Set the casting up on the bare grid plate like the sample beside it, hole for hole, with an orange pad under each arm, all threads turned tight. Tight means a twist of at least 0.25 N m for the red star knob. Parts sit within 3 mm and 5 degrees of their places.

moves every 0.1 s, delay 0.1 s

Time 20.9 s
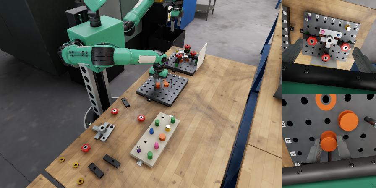C542 R527694486500600500590500456033e458603435 L563636580498600500551501586110e527595665

hold
R498502500
R498505500
R498506499
R499505499
R499503500
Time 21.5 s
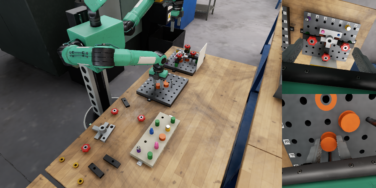C542 R527697486500600500590500456033e458605435 L563636580498600500551501586110e527595665

hold
hold
R499501500499500500510
hold
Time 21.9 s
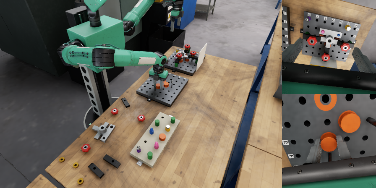C542 R527697486500600500590500456038e458605435 L563636580499600500551501586110e527595665

hold
hold
R498497500
R498486500
R498473500
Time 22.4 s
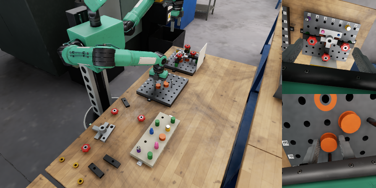C542 R527696486500600499590500456043e458604435 L563636580498600500551501586110e527595665

R498461497
R499456492500500500504
R499461479e484484493
R499470465501500500506
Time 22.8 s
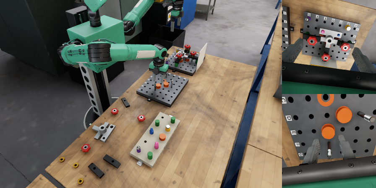C542 R527680484500600499590500456047e452596433 L563636580499600500551501586110e527595665

R500480454
R500489449500500500505
R499495448
R499499448
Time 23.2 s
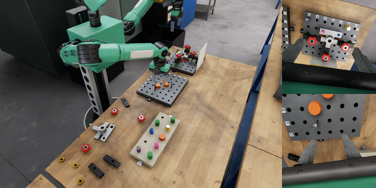C542 R526672463500600500590500456058e442597425 L563636580499600500551501586110e527595665

R499500447e486508486
R499499447e488507488
R500499447e490509489
R500500447500500500503e492510490
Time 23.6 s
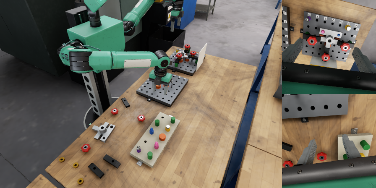C542 R526672440500600500590500456058e436600419 L563636580499600500551501586110e527595665

R499501447
R499500447
R500502448
R500505447
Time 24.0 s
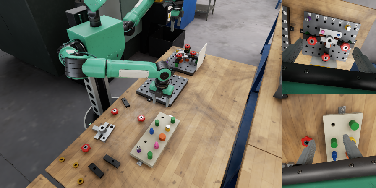C542 R525673416499600500590501456061e433606415 L563636580499600500551501586110e527595665

R500510448
R499516451
R499524458
R500530466
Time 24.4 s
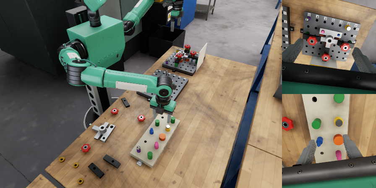C542 R525679394499600501590501456061e435614413 L563636580499600500551501586110e527595665

R500529480
R499523492
R499512498
hold
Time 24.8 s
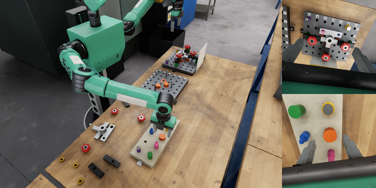C542 R525691386499600500590501456061e437621413 L563636580498600500551501586110e527595665

hold
hold
R499505500e505503502
R500511500500501500486e507506503
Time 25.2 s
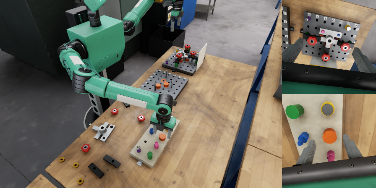C542 R525692386499600500590501456061e437621413 L563636580498600500551501586110e527595665

R500514500e506507503
R499514500
R499510501
R499505500
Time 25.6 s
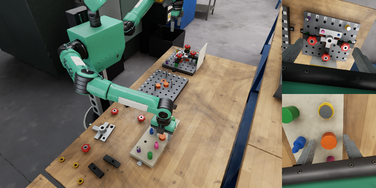C542 R525698386499600500589501455046e438623413 L563636580498600500551501586110e527595665

R499502500
hold
hold
R498499500500500500460
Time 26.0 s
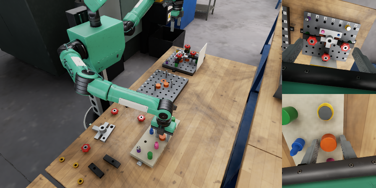C542 R525699386499600500589501455047e438624413 L563636580499600500551501586110e527595665

R498499500500500500460
R498499500500500500490
R498499500500500500490
R499499500500500500490
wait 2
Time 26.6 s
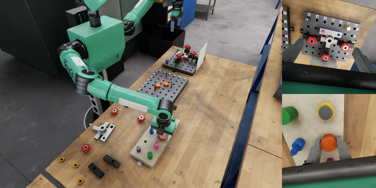C542 R525699386499600500589501455033e439624414 L563636580498600500551501586110e527595665

hold
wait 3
R498492501
R498485501
R498476503
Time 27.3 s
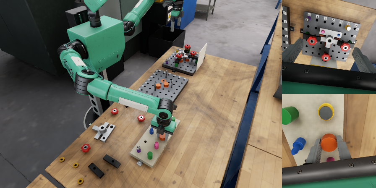C542 R525696386499600500589501455033e438622413 L563636580498600500551501586110e527595665

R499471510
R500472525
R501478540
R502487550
